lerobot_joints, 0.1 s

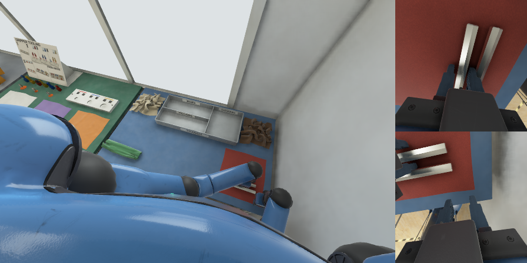R joints 12 -29 121 0 -92 -11, 252 -254 67, 0 0 -100, -2 -100 0, 32. L joints -54 20 62 0 -82 -37, 350 -163 15, -1 0 -100, -100 1 1, 26. Torso joints 806. Base. Camera 95 20 896, 49 15 -86, 29 -96 0
{"right_j1.pos": 12.5, "right_j2.pos": -29.0, "right_j3.pos": 121.4, "right_j4.pos": 0.0, "right_j5.pos": -92.2, "right_j6.pos": -11.3, "right_grip.pos": 34, "left_j1.pos": -54.3, "left_j2.pos": 19.5, "left_j3.pos": 62.3, "left_j4.pos": 0.4, "left_j5.pos": -81.8, "left_j6.pos": -36.5, "left_grip.pos": 28, "t1.pos": 805.9, "forward.pos": 0.0, "left.pos": 0.0, "turn_left.pos": 0.0}

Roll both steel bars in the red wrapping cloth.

{"right_j1.pos": 12.5, "right_j2.pos": -29.0, "right_j3.pos": 121.4, "right_j4.pos": 0.0, "right_j5.pos": -92.2, "right_j6.pos": -11.3, "right_grip.pos": 34, "left_j1.pos": -54.3, "left_j2.pos": 19.4, "left_j3.pos": 63.0, "left_j4.pos": 0.4, "left_j5.pos": -82.4, "left_j6.pos": -36.5, "left_grip.pos": 28, "t1.pos": 805.9, "forward.pos": 0.0, "left.pos": 0.1, "turn_left.pos": 0.0}
